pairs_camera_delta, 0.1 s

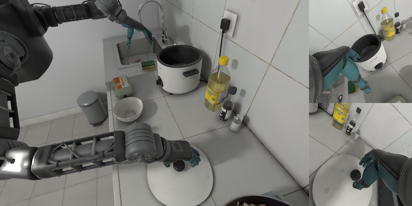R 83 197 533, 11 72 69, 96 -26 11, 62, tips 15 8 124, 21 85 125, 4 86 125, -12 86 122. L -77 -295 793, 10 71 69, -96 25 -12, 96, tips 15 12 123, 21 -106 124, 4 -106 125, -13 -107 122. Camera 606, -10 -71 -69

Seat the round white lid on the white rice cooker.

R: position x=+0 y=+1 z=+1 rotation rx=-0.1 ry=+0.0 rz=+0.0 grip=+1 thumb thumb_x=+0 thumb_y=+0 thumb_z=+0 index index_x=+0 index_y=+0 index_z=+0 middle middle_x=+0 middle_y=+0 middle_z=+0 ring ring_x=+0 ring_y=+0 ring_z=+0
